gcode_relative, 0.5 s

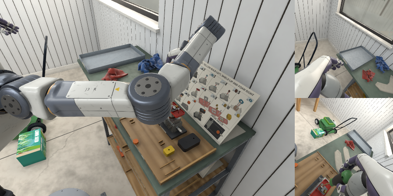R 422 -594 355, -1 0 -100, 53 85 -1, 26, tips 15 25 124, 24 66 125, 6 67 125, -10 40 62, -21 39 56. L 520 274 436, 25 -73 -64, -91 -41 11, 96, tips 15 12 123, 21 -106 124, 4 -106 125, -13 -107 122, -28 -104 102. Camera -219 -630 739, 75 18 -63, 23 -97 0

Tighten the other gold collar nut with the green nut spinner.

T1 G91 G1 X1.9 Y-1.0 Z-0.2 A0.0 B0.2 C-61.7 S11.1
T1 M100 (ring) 0.2 0.9 -3.0
T1 M100 (little) -0.6 0.3 -2.3
T2 G91 G1 X0.0 Y0.1 Z0.0
